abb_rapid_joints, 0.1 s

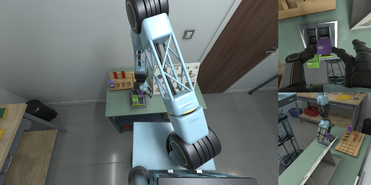R joints -26 52 -4 122 25 6 93, 534 195 124, 1 -1 -100, -7 -100 0, 41, tips 0 -33 175, 30 95 176, 0 31 177, -30 95 176. Torso joints 796. Base. Camera 6 204 1070, 49 0 -87, 1 -100 0
MoveAbsJ [-26.3,51.5,-4.2,122.3,25.5,6.5,92.6], vmax, fine, tool0;
g_MoveTo 41.1;
Set_thumb [0.0,-33.3,175.2];
Set_index [30.3,95.1,176.1];
Set_middle [0.0,31.1,177.3];
Set_ring [-30.3,94.9,176.3];
Set_torso [796.4];
Set_base [0.0,0.0,0.0];

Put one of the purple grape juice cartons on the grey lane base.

MoveAbsJ [-25.9,52.3,-3.7,122.1,25.6,5.7,92.4], vmax, fine, tool0;
g_MoveTo 26.6;
Set_thumb [0.0,-20.4,172.0];
Set_index [30.3,94.7,176.2];
Set_middle [0.0,11.1,171.3];
Set_ring [-30.3,95.4,175.8];
